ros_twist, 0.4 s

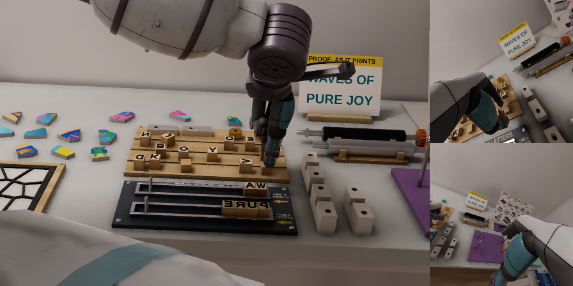R 774 -385 313, 0 0 -100, 100 0 0, 119, tips 21 -14 152, 30 130 154, 6 130 155. L 875 -51 60, -1 0 -100, -90 -45 1, 13, tips 21 -35 153, 23 -82 155, 8 -54 93. Camera 26 -273 502, 84 32 -45, 37 -93 5

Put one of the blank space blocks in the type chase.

right_twist: {linear: {x: 0.000, y: 0.000, z: 0.000}, angular: {x: 0.00, y: 0.00, z: 0.00}}
right_gripper: {position: 0.119}
right_thumb: {thumb_x: 0.000, thumb_y: 0.000, thumb_z: 0.000}
right_index: {index_x: 0.000, index_y: 0.000, index_z: 0.000}
right_middle: {middle_x: 0.000, middle_y: 0.000, middle_z: 0.000}
left_twist: {linear: {x: 0.013, y: -0.001, z: -0.004}, angular: {x: 0.00, y: 0.00, z: 0.00}}
left_gripper: {position: 0.013}
left_thumb: {thumb_x: 0.000, thumb_y: 0.000, thumb_z: 0.000}
left_index: {index_x: 0.000, index_y: 0.000, index_z: 0.000}
left_middle: {middle_x: 0.000, middle_y: 0.000, middle_z: 0.000}
